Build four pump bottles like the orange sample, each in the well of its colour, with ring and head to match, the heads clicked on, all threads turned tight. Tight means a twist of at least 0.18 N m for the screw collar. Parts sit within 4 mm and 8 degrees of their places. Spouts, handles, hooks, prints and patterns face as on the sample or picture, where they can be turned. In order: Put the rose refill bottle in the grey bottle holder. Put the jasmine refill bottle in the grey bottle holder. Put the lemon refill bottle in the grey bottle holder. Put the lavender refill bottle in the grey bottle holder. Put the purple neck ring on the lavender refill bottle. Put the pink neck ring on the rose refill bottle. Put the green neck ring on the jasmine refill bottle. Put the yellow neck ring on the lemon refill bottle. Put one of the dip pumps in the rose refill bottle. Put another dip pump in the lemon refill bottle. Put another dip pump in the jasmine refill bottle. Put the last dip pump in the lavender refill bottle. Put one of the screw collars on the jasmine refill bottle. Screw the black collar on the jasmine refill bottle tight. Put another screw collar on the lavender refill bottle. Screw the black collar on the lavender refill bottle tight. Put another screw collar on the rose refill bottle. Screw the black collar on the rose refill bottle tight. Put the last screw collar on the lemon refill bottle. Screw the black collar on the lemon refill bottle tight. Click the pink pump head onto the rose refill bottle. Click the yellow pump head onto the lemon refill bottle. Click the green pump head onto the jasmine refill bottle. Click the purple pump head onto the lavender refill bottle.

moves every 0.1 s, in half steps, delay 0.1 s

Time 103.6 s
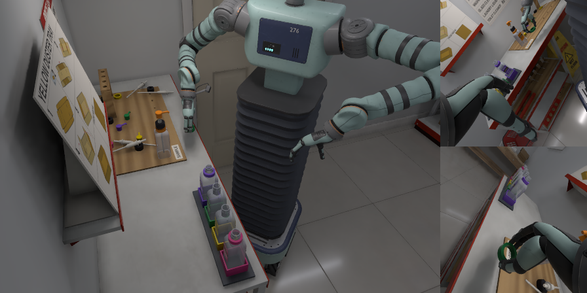C541 R477696504499600500491500400033t513514604i517560605m503559606e470655600 L574675439500600500600500504081t513510603i518411604m503410605e661597443

R571460430500502500500
R567462425500502500500
R562462419500502500500
R554464416500502500500
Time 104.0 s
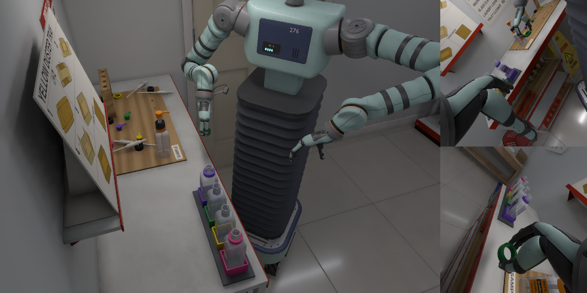C541 R493687488499600500488500401033t513514604i517560605m503559606e474668577 L574675439500600500600500504081t513510603i518411604m503410605e661597443

R546464412500502500500t499512498
R537464409499502498500
R532464406499504498500
R522466404
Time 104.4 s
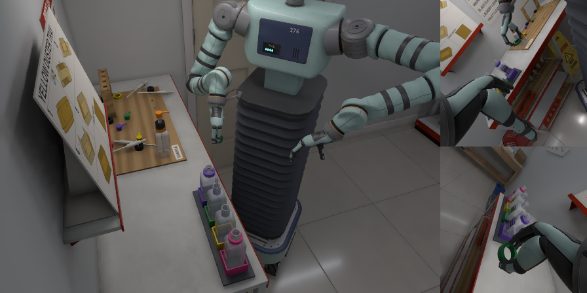C541 R503680468500600500486500401033t512514604i517560605m503559606e480672550 L574675439500600500600500504081t513510603i518411604m503410605e661597443

R514468403498502501500
R507470401497502500500e499456408
R498472398497504500500e485442413
R490476397e487438418
